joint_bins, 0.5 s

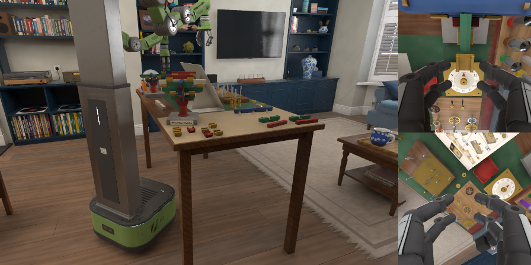R joints 0 34 67 15 113 155 17, 627 -199 1201, 0 -1 -100, -11 99 -1, 30, tips 18 -23 146, 18 23 146, -18 23 146, -18 -23 146. L joints -8 17 39 55 124 143 0, 588 128 1025, 0 0 -100, 67 74 0, 43, tips 18 30 147, 18 -29 147, -18 -29 147, -18 29 147. Torso joints 841. Base. Camera -946 -1036 1158, 82 47 -33, 49 -87 -1

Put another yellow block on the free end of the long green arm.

128 128 127 128 128 128 128 61 128 128 128 128 128 128 128 128 128 128 128 128 128 83 240 84 77 189 20 82 128 127 128 128 129 128 128 129 128 128 128 128 128 128 128 128
